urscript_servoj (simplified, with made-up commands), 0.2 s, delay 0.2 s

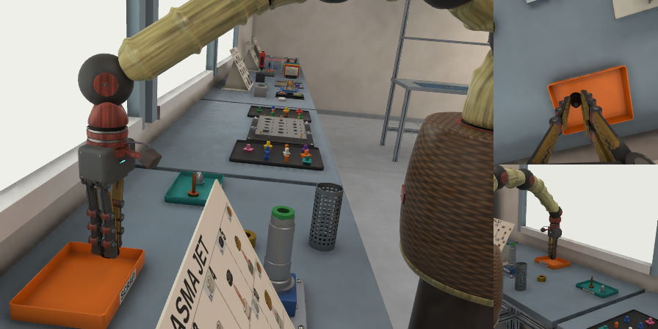R joints -31 67 15 42 0 56 33, 722 417 77, 0 0 -100, 4 100 0, 22. Torso joints 347. Camera 349 1022 460, 21 -92 -31, -97 -25 8
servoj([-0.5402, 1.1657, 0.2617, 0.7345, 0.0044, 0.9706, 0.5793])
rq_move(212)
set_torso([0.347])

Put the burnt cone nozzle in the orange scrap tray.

servoj([-0.5942, 1.2373, 0.2143, 0.6607, 0.0023, 1.0206, 0.6345])
rq_move(254)
